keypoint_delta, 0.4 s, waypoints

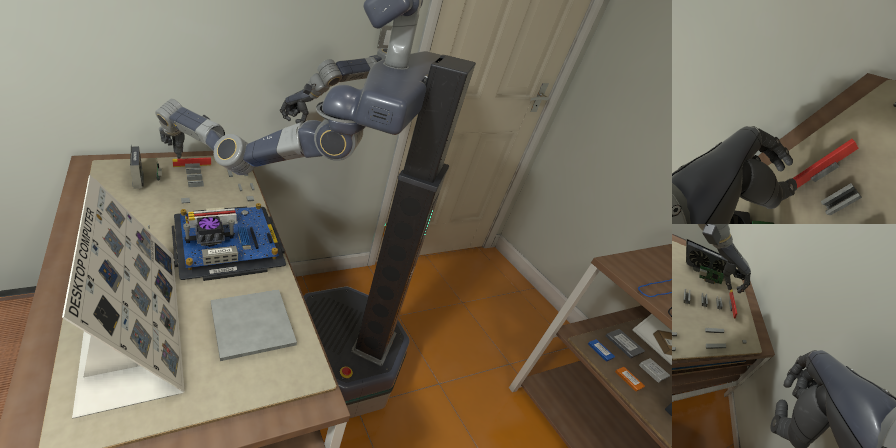R -75 615 1464, 0 100 0, -91 0 42, 9, tips 17 30 107, 18 65 108, 7 43 74, -10 41 66, -21 39 59. L -464 727 1340, -3 100 8, 34 8 -94, 17, tips 15 -31 125, 24 -63 125, 6 -63 125, -10 -41 66, -21 -39 60. Base. Camera 797, 8 58 81, 99 -14 0

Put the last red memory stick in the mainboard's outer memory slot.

R500500500504500498496500502t500500500i500501500m500500500r500500500l500500499 L501528498498500505501501496t500500500l500500500 B500500500
